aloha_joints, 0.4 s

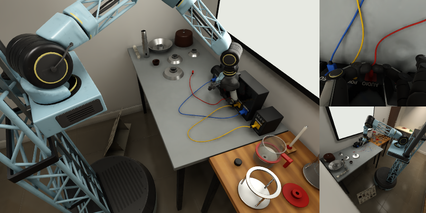R joints -19 71 -46 92 -109 -42 42, 779 -160 843, 9 -6 -99, 20 98 -4, 1, tips 0 -16 159, 30 117 163, 0 8 160, -30 118 163. Torso joints 645. Base. Camera 119 -599 1562, 33 61 -72, 84 -54 -6
[-0.334, 1.248, -0.800, 1.611, -1.911, -0.729, 0.738, 0.00, 0.000, -0.016, 0.159, 0.030, 0.117, 0.163, 0.000, 0.008, 0.160, -0.030, 0.118, 0.163, 0.645, 0.000, 0.000, 0.000]

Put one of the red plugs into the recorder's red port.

[-0.328, 1.260, -0.810, 1.574, -1.924, -0.745, 0.763, 0.00, 0.000, -0.010, 0.156, 0.030, 0.116, 0.164, 0.000, 0.001, 0.156, -0.030, 0.116, 0.164, 0.645, 0.000, 0.000, 0.000]
